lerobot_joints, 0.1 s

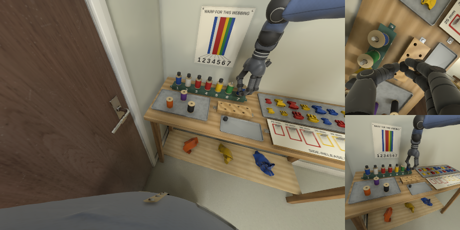R joints 124 33 -123 105 -73 26 -51, 751 -203 127, -4 -1 -100, -88 -47 4, 10, tips 0 -17 175, 15 15 177, -15 16 177. Torso joints 589. Base. Camera 131 16 541, 63 19 -76, 28 -96 0
{"j1.pos": 124.3, "j2.pos": 33.1, "j3.pos": -122.6, "j4.pos": 104.7, "j5.pos": -72.7, "j6.pos": 25.9, "j7.pos": -51.1, "grip.pos": 7, "thumb_x.pos": 0.0, "thumb_y.pos": -17.2, "thumb_z.pos": 175.4, "index_x.pos": 15.2, "index_y.pos": 14.8, "index_z.pos": 177.2, "middle_x.pos": -15.2, "middle_y.pos": 16.4, "middle_z.pos": 177.3, "t1.pos": 589.0, "forward.pos": 0.0, "left.pos": 0.0, "turn_left.pos": 0.0}

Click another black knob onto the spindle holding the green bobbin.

{"j1.pos": 123.4, "j2.pos": 30.5, "j3.pos": -121.8, "j4.pos": 99.7, "j5.pos": -73.9, "j6.pos": 27.4, "j7.pos": -44.5, "grip.pos": 0, "thumb_x.pos": 0.0, "thumb_y.pos": 1.8, "thumb_z.pos": 166.9, "index_x.pos": 15.2, "index_y.pos": -0.7, "index_z.pos": 171.2, "middle_x.pos": -15.2, "middle_y.pos": 0.9, "middle_z.pos": 171.3, "t1.pos": 588.9, "forward.pos": 0.0, "left.pos": -0.1, "turn_left.pos": 0.0}
